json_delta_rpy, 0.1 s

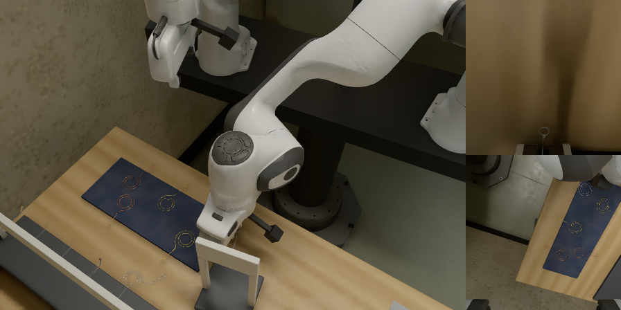R 494 -216 331, 3 5 -100, 97 23 4, 80. L 616 -52 24, 0 0 -100, 100 -9 0, 8. Camera 1012 137 851, -55 -27 -79, -43 90 -1

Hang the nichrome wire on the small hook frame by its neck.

{"left": {"position": {"x": 0.0, "y": -0.1, "z": -2.9}, "grip": 0.11}}
